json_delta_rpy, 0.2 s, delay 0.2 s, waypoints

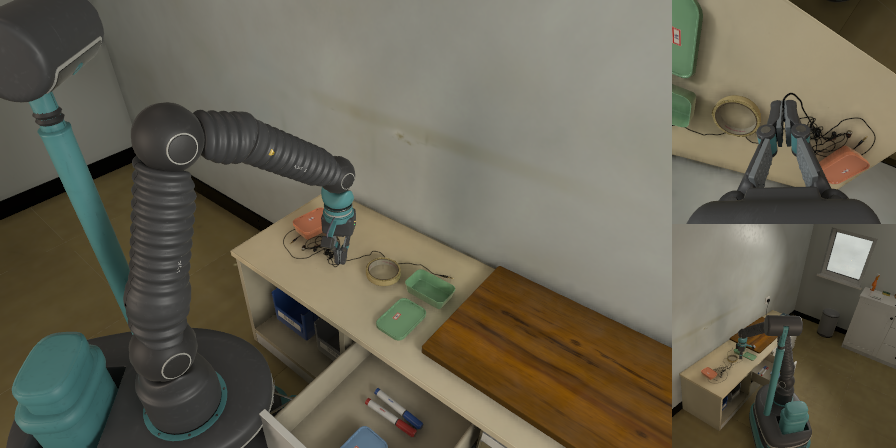R 410 276 510, 0 0 -100, -96 26 0, 1. Camera 399 -596 1282, 0 79 -61, 100 -4 -4

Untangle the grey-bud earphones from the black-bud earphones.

{"arm": {"position": {"x": -19.8, "y": -14.8, "z": -53.5}, "rotation": {"roll": 0.3, "pitch": -0.2, "yaw": -1.3}, "grip": 0.00}}
